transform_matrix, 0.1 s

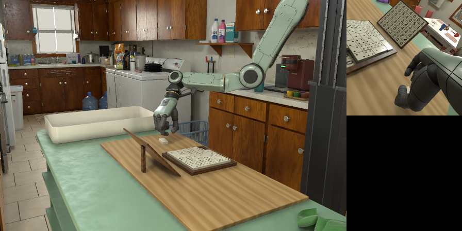R 558 -174 58, -10 9 -99, 75 66 -1, 16, tips 23 32 129, 23 81 131, 8 52 89, -13 48 79. Camera 816 1125 446, -20 -95 -22, -98 21 0
matrix: -0.652 0.752 -0.095 0.558 0.747 0.659 0.091 -0.174 0.131 -0.012 -0.991 0.058; gripper: 0.016; thumb: 0.023 0.032 0.129; index: 0.023 0.081 0.131; middle: 0.008 0.052 0.089; ring: -0.013 0.048 0.079

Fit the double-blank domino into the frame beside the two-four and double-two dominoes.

matrix: -0.531 0.844 -0.080 0.566 0.837 0.537 0.104 -0.191 0.131 -0.012 -0.991 0.056; middle: 0.008 0.052 0.090
